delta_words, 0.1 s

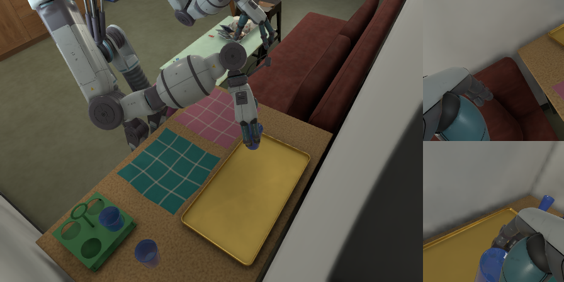R 127 676 593, 27 96 -3, -10 0 -100, 48, tips 21 21 153, 30 88 154, 6 89 155. L 158 614 1059, 0 100 0, -89 0 46, 119, tips 21 14 152, 30 -130 154, 6 -130 154. Base. Camera 811, -2 77 64, 100 2 0

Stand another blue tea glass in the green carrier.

R left 52 down 1 near 20 cw 5 tipleft 1 close 15t501513499i500492498m500496499 L right 0 tipaway 0 B500500500
